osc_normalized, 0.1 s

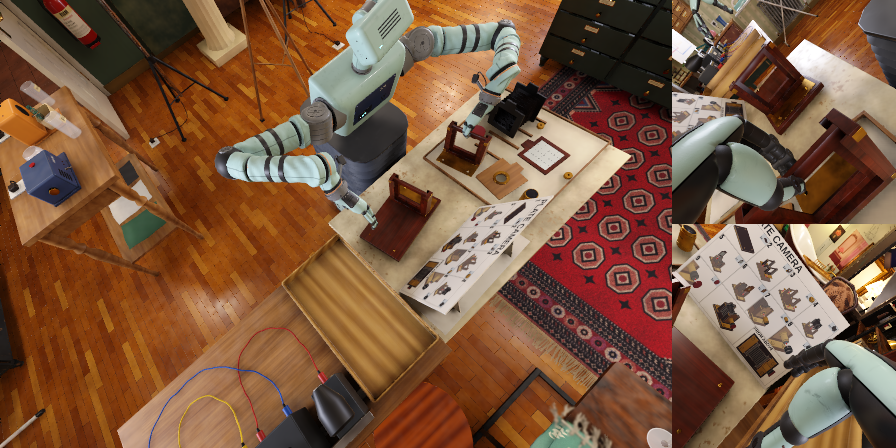R 459 -341 254, 0 0 -100, 99 17 0, 81, tips 13 -10 103, 18 89 104, 3 90 105. L 448 159 143, 0 0 -100, -14 99 0, 4, tips 13 -30 104, 19 -47 105, 8 -46 104. Base. Camera 802 -523 1037, -43 13 -89, 64 74 -20

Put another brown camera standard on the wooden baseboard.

[0.000, 0.000, 0.000, 0.000, 0.000, 0.000, -1.00, 0.000, 0.000, 0.000, 0.000, 0.000, 0.000, 0.000, 0.000, 0.000, 0.001, 0.003, 0.084, 0.000, 0.000, 0.000, 1.00, 0.000, 0.000, 0.000, 0.000, 0.000, 0.000, 0.000, 0.000, 0.000, 0.000, 0.000, 0.000]
